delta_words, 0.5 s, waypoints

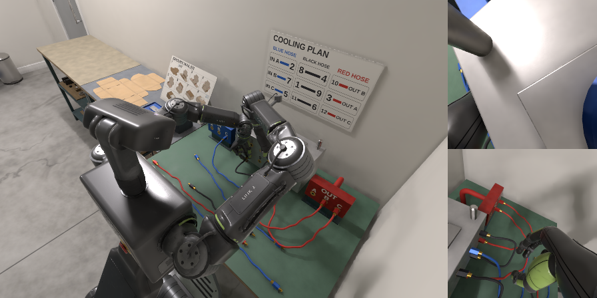R 187 645 641, 2 98 19, 58 14 -80, 30, tips 15 24 124, 24 69 125, 6 69 125, -10 41 66, -22 39 60. L 136 849 820, 43 84 -31, 63 -53 -57, 9, tips 11 -34 124, 24 -59 126, 0 -56 125, -10 -43 56, -22 -42 51. Base. Camera 922, 1 70 71, 100 -2 0

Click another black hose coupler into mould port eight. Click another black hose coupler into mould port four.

R near 1 close 1t500499500i500501500m500500500r500500500l500500500 L near 1 tipaway 0 close 9t505496498i499498498m506497498r500502506l501501503 B499500500
